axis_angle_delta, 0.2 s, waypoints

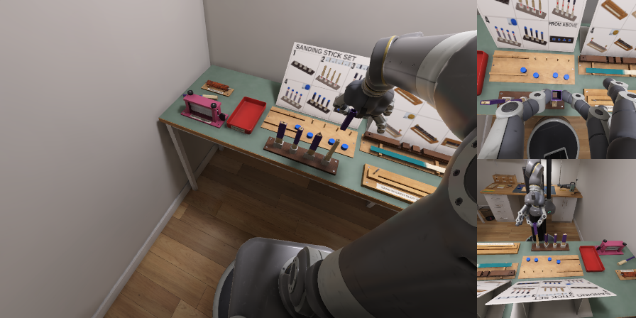R 562 -140 265, 47 -19 -86, -32 -95 3, 13, tips 0 -20 176, 30 94 176, 0 17 178, -30 95 176. Base. Camera 11 166 715, 57 8 -82, 13 -99 0

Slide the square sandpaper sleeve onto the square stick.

position: -0.2 -0.1 -1.0; rotation: -0.01 0.98 -0.19 0.4; gripper: 0.0; thumb: 0.0 0.8 -0.3; index: 0.0 0.0 0.0; middle: 0.0 -1.2 -0.5; ring: 0.0 0.0 0.0
base: 0.0 0.0 0.0
